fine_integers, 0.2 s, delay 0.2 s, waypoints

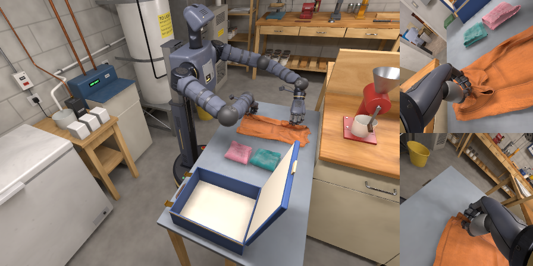R 356 75 45, 0 4 -100, 0 100 4, 2, tips 16 41 122, 21 58 124, 4 58 125, -13 55 122, -27 57 109. L 626 45 72, 0 0 -100, -14 99 0, 0, tips 16 -42 122, 21 -57 124, 4 -57 125, -13 -54 122, -28 -55 109. Base. Camera 637 -1046 854, -39 66 -64, 89 45 -9
35562,7523,4462,-19,-31387,-583,162,1556,4143,12216,2099,5794,12399,376,5817,12457,-1274,5542,12190,-2734,5748,10946,62592,4468,7206,2195,-31317,11,19,1563,-4152,12213,2095,-5675,12424,422,-5667,12468,-1265,-5402,12162,-2770,-5547,10926,0,0,0

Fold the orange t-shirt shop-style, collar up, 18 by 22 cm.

35568,6573,3834,3,-31372,-673,0,1561,4198,12208,2093,5773,12407,384,5824,12470,-1274,5609,12188,-2727,5804,10948,62675,2251,5936,2117,-31352,-50,0,1565,-4330,12153,2087,-5507,12368,422,-5702,12377,-1266,-5395,12163,-2764,-5555,10926,-54,0,-1
